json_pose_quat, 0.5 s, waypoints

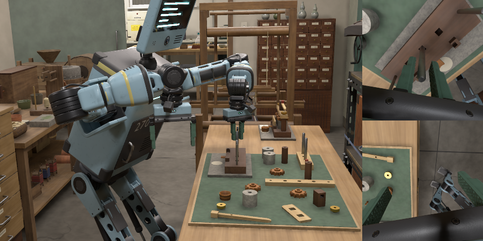R 431 -349 264, 0 1 -100, -79 -61 -1, 110. L 411 199 139, 0 0 -100, -62 -79 0, 24. Base. Camera 1138 -1523 671, -49 84 -24, 87 49 -3
{"right": {"position": [0.431, -0.349, 0.264], "rotation": [0.003, -0.896, 0.443, 0.001], "gripper": 0.110}, "left": {"position": [0.411, 0.199, 0.139], "rotation": [0.002, 0.945, -0.326, 0.002], "gripper": 0.024}, "base": [0.000, 0.000, 0.000]}

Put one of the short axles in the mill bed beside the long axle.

{"left": {"position": [0.425, 0.207, 0.196]}}
